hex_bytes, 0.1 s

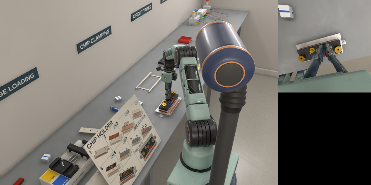R 150 947 1409, 0 100 0, 48 0 88, 11. Base. Camera 1011, -2 55 84, 100 4 0

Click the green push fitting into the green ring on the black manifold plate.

800800800800800800FF7800800800
